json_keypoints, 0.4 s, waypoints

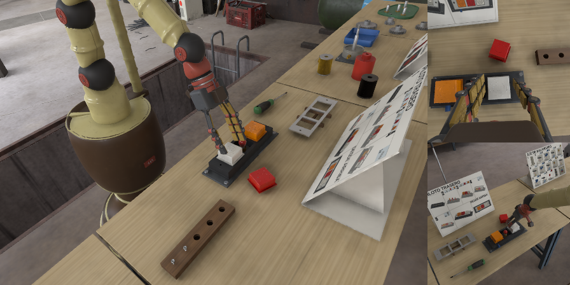R 626 27 102, 43 -2 -90, -4 -100 0, 63. Base. Camera 1005 -461 628, -51 56 -65, 78 62 -8
{"arm": {"points": [574.3, 30.0, 209.8, 627.8, 68.6, 101.3, 624.1, -14.3, 101.7]}, "base": [0.0, 0.0, 0.000]}

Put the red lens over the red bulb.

{"arm": {"points": [666.7, 37.8, 213.4, 734.2, 64.7, 106.2, 699.6, -26.4, 105.8]}, "base": [-0.1, 0.4, 0.000]}
